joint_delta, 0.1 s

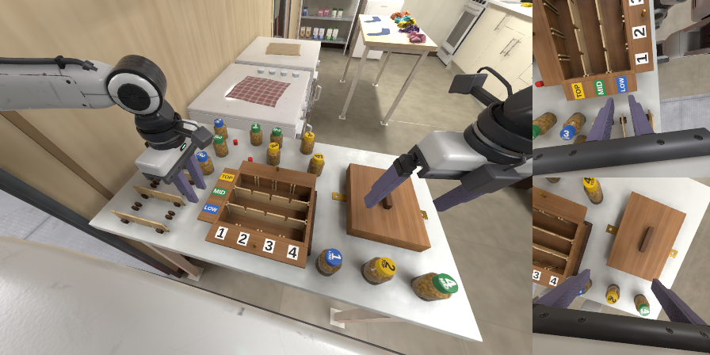R joints 121 51 -109 122 104 -82 55, 398 -199 188, 11 2 -99, 21 -98 0, 128. L joints 112 64 -111 129 97 -83 -28, 349 254 124, 0 -1 -100, -100 0 0, 30. Torso joints 378. Base. Head 15 51. Camera 144 20 501, 61 16 -78, 26 -97 0

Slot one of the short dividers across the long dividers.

R500499500500500500501500 L519615472533473471427500 B500500500 E500500
